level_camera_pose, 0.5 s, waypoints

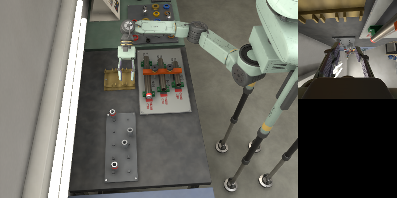R -117 1071 937, -2 57 -82, 100 0 -2, 44. Base. Camera 1165, -1 80 60, 100 1 0
R471768484498557418600500498044 B500500500

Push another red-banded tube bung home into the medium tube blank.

R456774446494550414600500493044
